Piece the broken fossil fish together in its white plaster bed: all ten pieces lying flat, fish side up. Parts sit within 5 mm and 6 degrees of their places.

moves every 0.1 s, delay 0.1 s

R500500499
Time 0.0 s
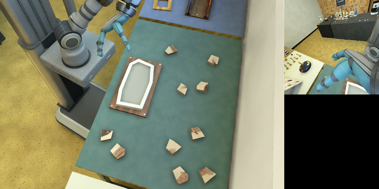C561 R483645370513555418407534509080t513490603i518589604m503590605e467660458

R500497499
R500490499e500491500
R500481499e500481499
R499473499e500474499
R499469499e499471497
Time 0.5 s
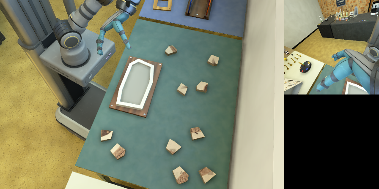C561 R483641370513555418406534509080t513490603i518589604m503590605e467655458

R500470499e500472497
R500474498e500474500
R500482498e501479504
R500491499
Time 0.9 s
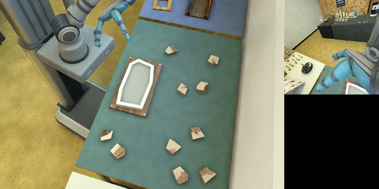C561 R483632370513555418406534509080t513490603i518589604m503590605e467646457

hold
hold
hold
hold
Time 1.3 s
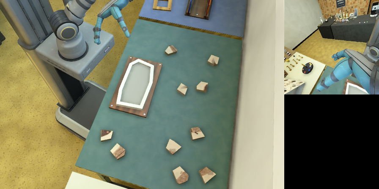C561 R483630370513555418406534509080t513490603i518589604m503590605e467645458

B500500505
B500500519
B500500537
B500500552
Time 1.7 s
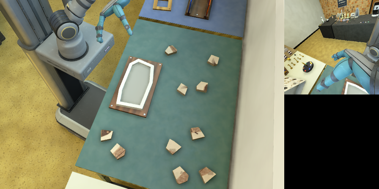C561 R487630374517555419406534504080t513490603i518589604m503590605e466645462

B500500561
B500500562
B500500555
B500500543
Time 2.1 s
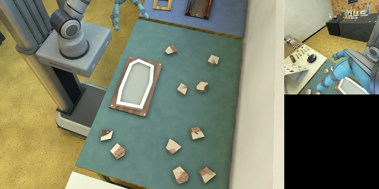C561 R499630389531555423407534487080t513490603i518589604m503590605e463645472

B500500526
B503499509
B515495500
B530490499
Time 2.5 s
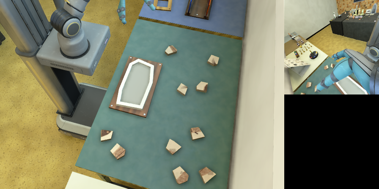C561 R502630393535555424408535483080t513490603i518589604m503590605e464645473

B541487500
B542486500
B535488500
B520493500
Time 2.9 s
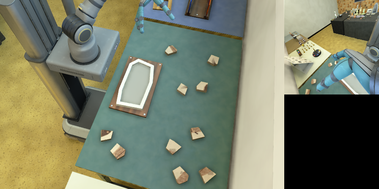C561 R519631382534556424408534483080t513490603i518589604m503590605e478645463

hold
hold
hold
hold
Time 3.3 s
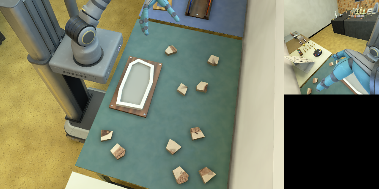C561 R519630382535555424408534483080t513490603i518589604m503590605e480645462

hold
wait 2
R500499499
R499496498499498500500
R498490497498496499500
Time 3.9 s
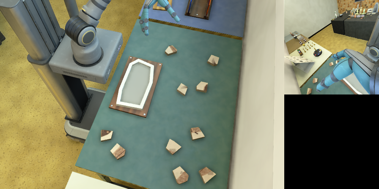C561 R519630381535555424408534483080t513490603i518589604m503590605e480645462

R496483496497493498500
R494476495495490497500e482487503
R492470492494487497500e475482503
R490464488492484497500e469479502
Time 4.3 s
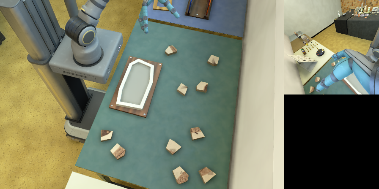C561 R518624380542552425410535474080t513490603i518589604m503590605e475641463

R488461483491481497500e465477499
R487460477490479497500e461476495
R488462470489477498500e458475489
R491466463488476500500e456475482
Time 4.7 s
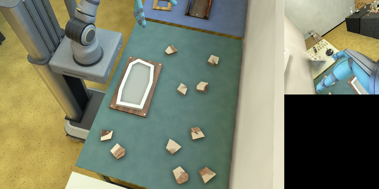C561 R515611375559543432419534452080t513490603i518589604m503590605e462634462

R497474455487474502500e456475474
R506483446485473504500e459477466
R517491439480472507500e465480459
R528497438473473511500e474484455
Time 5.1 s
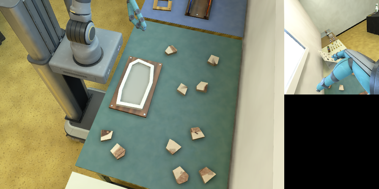C561 R514602361576535446437523426080t513490603i518589604m503590605e449626452

R538500444467473513500e483489456
R549505455462472515500e491493457
R560513471459469517500e497496459
R570526490458464518500e502498459
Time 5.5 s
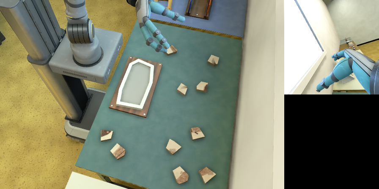C561 R527602344586531459462484409080t513490603i518589604m503590605e444623437

R578545509459458520500
R581574520461454523500
R575608519463455527500e526511448
R561637510466461529500e538518448
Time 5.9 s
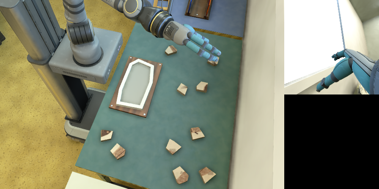C561 R552619346590541485513441420080t513490603i518589604m503590605e448624422

R547655508468467531500e549524456
R534662513467470532500e556529466
R522660523466470531500e559533479
R511653532464468530500e561536491
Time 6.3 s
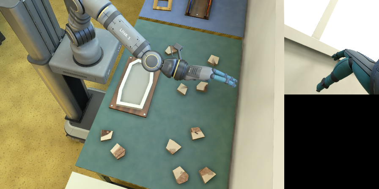C561 R567669349574567497561432459080t513490603i518589604m503590605e464632409

R500640540463465528500e560537503
R495619546462462525500e557537514
R498592553463459520500e550534525
R506565559466458515500e542530533
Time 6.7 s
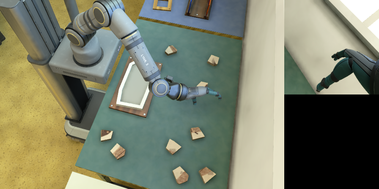C561 R567715362552585490585450515080t513490603i518589604m503590605e483644411

R513543563469458510500e534525538
R517528565473460507500e527521539
R516520563476463505500e521519539
R514515558479466504500e516517537
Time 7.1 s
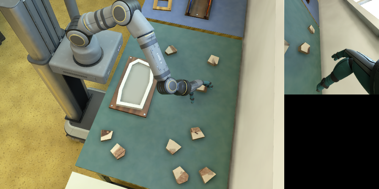C561 R571730382548586483570474567080t513490603i518589604m503590605e493652423

R511512552482469503500e512515533
R508509545485473502500e508512529
R505508537488478501500e506510524
R503506528491483501500e504508519
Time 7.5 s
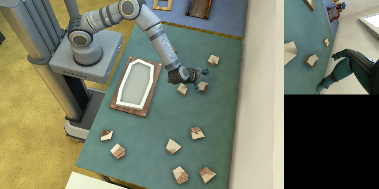C561 R575734399551584482543493590080t513490603i518589604m503590605e497656434

R502503519493488500500e502505513
R501502511496493500500e501503508
hold
R500500501
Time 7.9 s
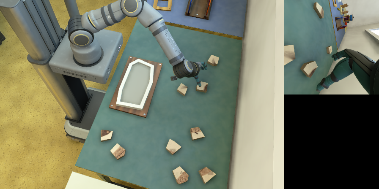C561 R576735406553583483531500595080t513490603i518589604m503590605e498657437

hold
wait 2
Ri499500500m500490501
Ri497500500m500463490
Ri496500500m501451469
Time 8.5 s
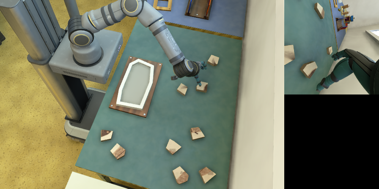C561 R576735406553583483530500595080t513490603i517589604m503583606e498657437

Ri496500500m502463462
Rm501484471
hold
Rm500498494
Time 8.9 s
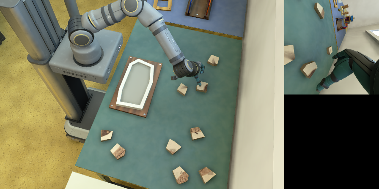C561 R576735406553583483530500595060t513490603i513588604m505537567e498657437

Rm500499496
B503500500
B512500500
B521500500
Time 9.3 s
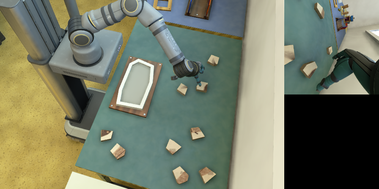C561 R577735406553583483530500595060t513489603i513588604m505536563e499657437

B522500500
hold
hold
hold
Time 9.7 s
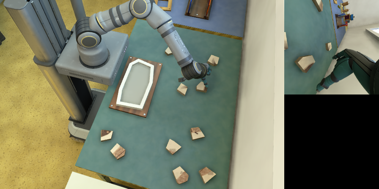C561 R584736404553583483530500595060t513489603i513588604m505536563e505657435

hold
hold
hold
hold
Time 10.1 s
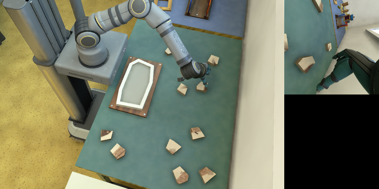C561 R583735404553583483530500595060t513489603i513588604m505536563e505657435

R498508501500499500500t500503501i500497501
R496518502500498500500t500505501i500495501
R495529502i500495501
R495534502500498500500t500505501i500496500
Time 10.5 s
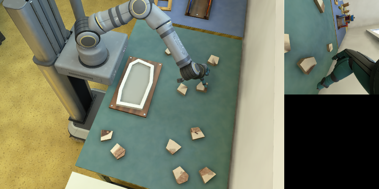C561 R582740405553583484529500596052t513494604i513581606m505536563e506659435

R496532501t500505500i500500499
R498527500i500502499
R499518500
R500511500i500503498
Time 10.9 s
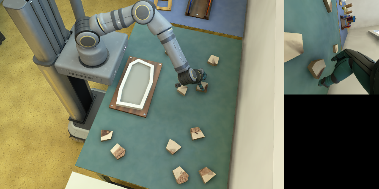C561 R582749405553583484528500596045t513499604i513577607m505536562e508664433

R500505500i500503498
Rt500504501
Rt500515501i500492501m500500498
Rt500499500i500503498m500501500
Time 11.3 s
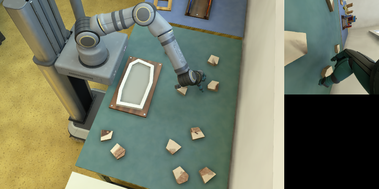C561 R582751405553583484528500596039t513504605i513575607m505536562e508665433

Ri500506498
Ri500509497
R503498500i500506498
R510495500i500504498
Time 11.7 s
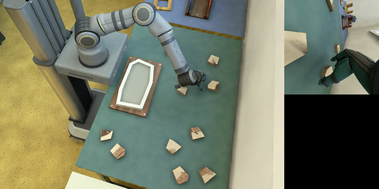C561 R582751405553583484528500596045t513499605i513577607m505537562e508665433

R521494501500500499500i500504498
R532496501500500498500t500513501i500495501m500499499
R535499502t501528499i501479501m500500497
R529501502499501498500t502540493i502465496
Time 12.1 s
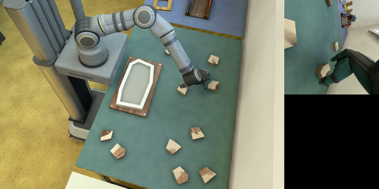C561 R590749406554582484528500596030t513511605i513570608m505537561e510669431

R519501502t499488499i499514497m500500501
R510503500t499479501i499519498
R504503499500500499500t499495501i499503498
Rt500504499i500492498
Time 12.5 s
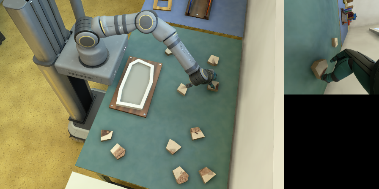C561 R595750406555582483528500596031t513509605i513570607m505537562e510673430

Rt500500499i500499499
R500500500t500489499i500511499
Rt500484500i500516500
hold
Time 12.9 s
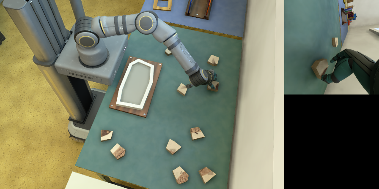C561 R596751406556581484528500596037t513506605i513574606m505537562e510673430

hold
R500502500
R500504501
R500504501
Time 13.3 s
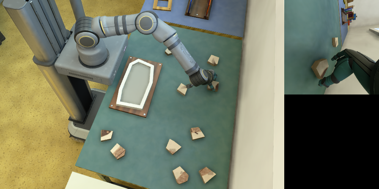C561 R596751406556582484528500596047t513498605i513580606m505537562e511673430

R500503501500501500500
hold
hold
hold
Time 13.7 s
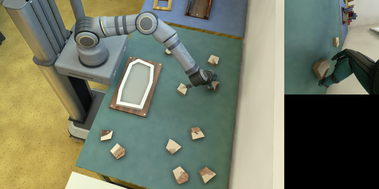C561 R596752406555582483529500596047t513498605i513580606m505537562e511674430

hold
hold
hold
R499499499
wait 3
R500500500
R500502500
R500504500
R499505499
R499505499
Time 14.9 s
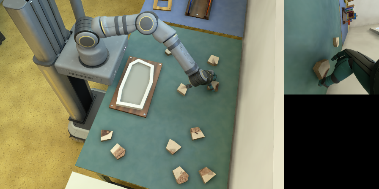C561 R596753406555582483529500596047t513498605i513580606m505537562e511674430

R499505499
R500505500
R500505500
R500505500
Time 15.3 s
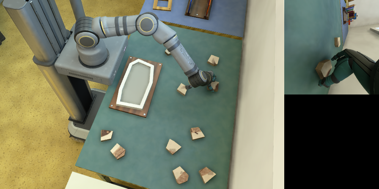C561 R595755406555582483529500596047t513498605i513580606m505537562e511675429

R500505500
R500504499
R500504499
R500505499
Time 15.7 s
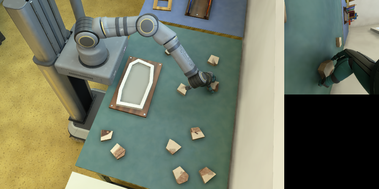C561 R596757406555582483529500596047t513498605i513580606m505537562e511676429

R500505500
R499505500
R499505499
R500499499
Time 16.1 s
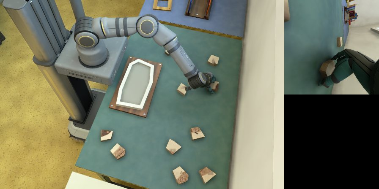C561 R596758406556581483529500596047t512498605i512580606m505537562e511677429

R500499499
hold
hold
hold
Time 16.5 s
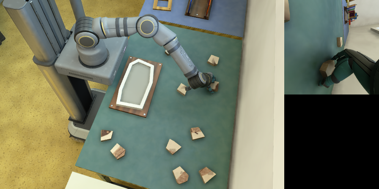C561 R596758406555582483529500596047t512498605i513580606m505537562e511677429

hold
R499496499t500504500i500496500
R499493499
Rt500504500i500496500
R500495500t500504500i500496500
Rt500504500i500496500
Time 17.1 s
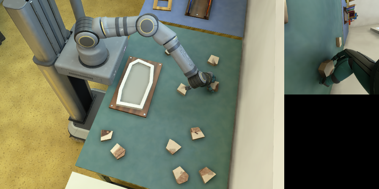C561 R595756406555582483529500596040t513503605i513575606m505537562e511676429

Ri500496500
Rt500503500i500496500
Rt500503500i500496500
Rt500503500i500496500
Rt500503500i500496500
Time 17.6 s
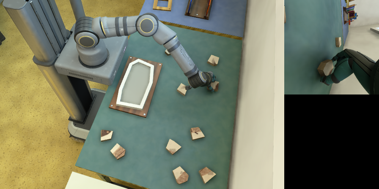C561 R595756406555582483529500596032t512508605i513569606m505537562e511675429

Rt500502500i500497500
Rt501509499i501490499m500500498
Rt501517498i501483497m500500497
Rt501519498i502482497
Rt501521497i502480496m501500497
hold
Rm500500497
hold
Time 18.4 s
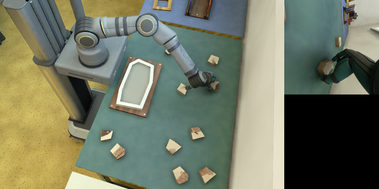C561 R595756406555582483529500596030t513509605i513567605m505537557e511675429

hold
R500492499m500500498
R499484500
R493475502
R484470504500502500500m500501498
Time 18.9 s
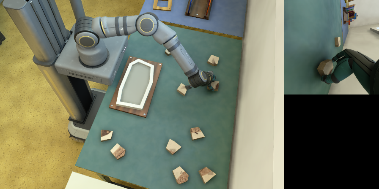C561 R595753406555581483529500596030t513509605i513567605m505537555e510673430

R470469508500504500500
R456472512501506500500
R442481516500508500500
R432490519500509500500e469452528
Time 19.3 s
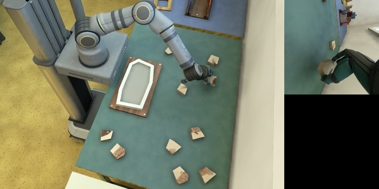C561 R586743409555581481533500594030t513509605i513567605m505538553e504657437

R427497521500510501500
R426501522500510501500
R432503519500509501500
R442504516500507501500
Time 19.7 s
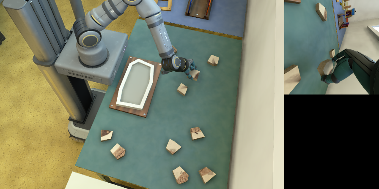C561 R563742416553581474544500590030t513509605i513567605m505538553e493644445

R456503512500506501500
R470502508
R483501504
hold
